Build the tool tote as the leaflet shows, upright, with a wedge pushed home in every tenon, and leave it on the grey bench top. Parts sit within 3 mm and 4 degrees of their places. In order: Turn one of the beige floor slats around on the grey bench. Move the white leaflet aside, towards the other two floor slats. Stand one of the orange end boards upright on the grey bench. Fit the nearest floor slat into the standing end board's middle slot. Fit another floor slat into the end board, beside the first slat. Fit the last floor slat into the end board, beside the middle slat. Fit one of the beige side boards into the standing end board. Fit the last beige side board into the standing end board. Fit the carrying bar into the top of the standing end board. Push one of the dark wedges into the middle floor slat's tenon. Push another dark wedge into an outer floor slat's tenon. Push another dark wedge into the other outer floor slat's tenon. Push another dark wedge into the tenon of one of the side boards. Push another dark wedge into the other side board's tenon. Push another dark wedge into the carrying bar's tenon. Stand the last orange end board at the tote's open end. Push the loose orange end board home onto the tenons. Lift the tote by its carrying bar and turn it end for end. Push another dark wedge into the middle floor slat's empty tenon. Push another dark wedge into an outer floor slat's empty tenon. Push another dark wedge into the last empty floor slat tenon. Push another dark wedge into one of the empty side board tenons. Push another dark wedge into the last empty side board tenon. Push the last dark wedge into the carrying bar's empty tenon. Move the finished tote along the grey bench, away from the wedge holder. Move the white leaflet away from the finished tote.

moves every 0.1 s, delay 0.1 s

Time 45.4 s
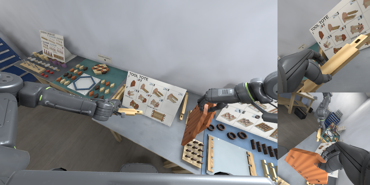C550 R568584303501600501410501544009t513529604i519550605m505549605r492533549l483532546e632547234 L471628326500600501492501400032t513484604i519439605m505440605r492466549l483468545e401551297

R499498498
hold
B499500496
B496500485
B492501470
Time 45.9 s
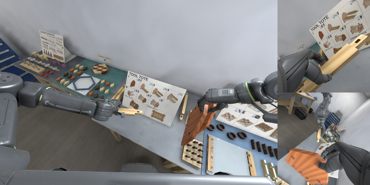C550 R568583302500600500410500543009t513529604i519550605m505549605r492533549l483532546e632547233 L471628325500600501492501400032t513484604i519439605m505440605r492466549l483468545e401551297

B489501455
B486502443
B483503435
B482503430
B483503430
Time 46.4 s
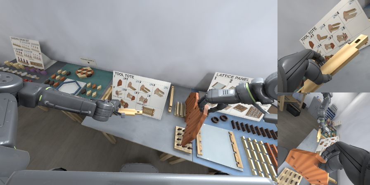C551 R568583302500600500410500543009t513529604i519550605m505549605r492533549l483532546e631547233 L471628325500600501492501400032t513484604i519439605m505440605r492466549l483468545e400551297

B484503434
B485503441
B488502452
B492501467
B496500483
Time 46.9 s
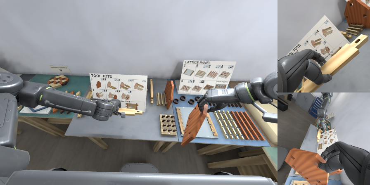C550 R568583302500600500410500543009t513529604i519550605m505549605r492533549l483532546e631547234 L471628326500600501492501400032t513484604i519439605m505440605r492466549l483468545e400551298

hold
hold
hold
hold
hold
